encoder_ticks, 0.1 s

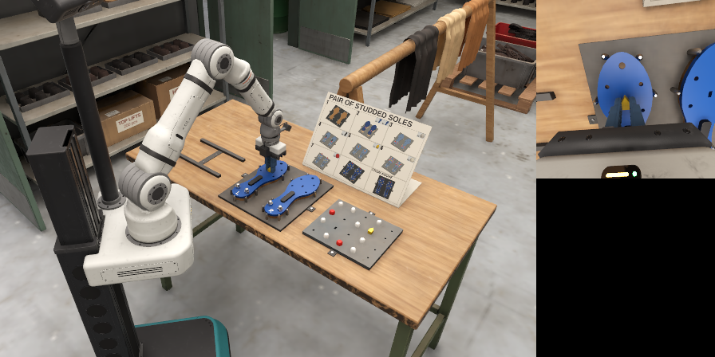R joints -38 39 105 0 35 -2, 476 325 32, 1 0 -100, 64 -77 0, 13. Torso joints 552. Base. Camera 228 -1059 1022, 14 79 -59, 99 -17 0
1615,2494,3248,2048,2445,2026,13,552,0,0,2048

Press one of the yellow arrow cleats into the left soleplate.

1617,2495,3247,2053,2446,2022,28,552,0,0,2048
